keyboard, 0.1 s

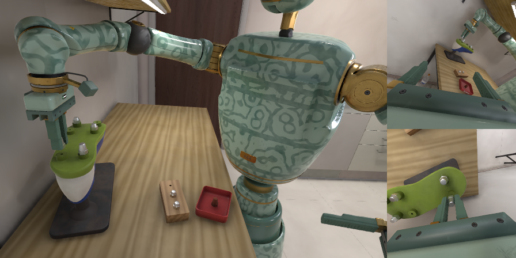R -282 260 449, -1 100 -1, 9 -1 -100, 17. L 235 296 223, -94 15 32, 24 -40 88, 110. Base. Camera 497, 3 41 91, 100 -8 0

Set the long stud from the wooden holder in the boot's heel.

R> a1 f3 s1 x6
